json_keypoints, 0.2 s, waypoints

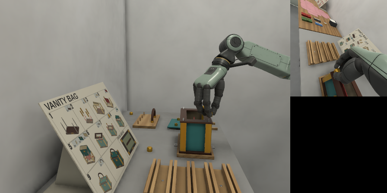R 667 167 175, -1 0 -100, 72 69 0, 11, tips 20 41 149, 31 71 150, 7 71 149, -14 52 67. Base. Camera 746 968 373, 19 -97 -18, -98 -19 -1
{"arm": {"points": [667.3, 167.2, 295.3, 655.2, 156.5, 175.4, 677.9, 178.1, 175.2], "thumb": [19.8, 40.5, 148.5], "index": [31.0, 71.3, 149.9], "middle": [7.4, 70.6, 149.4], "ring": [-14.3, 52.1, 67.2]}, "base": [0.0, 0.0, 0.000]}

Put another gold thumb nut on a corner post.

{"arm": {"points": [666.6, 167.5, 295.4, 659.2, 160.1, 175.4, 674.0, 174.1, 175.4], "thumb": [21.6, 58.0, 143.0], "index": [29.0, 60.3, 146.0], "middle": [7.7, 63.8, 146.5], "ring": [-13.8, 51.3, 67.5]}}
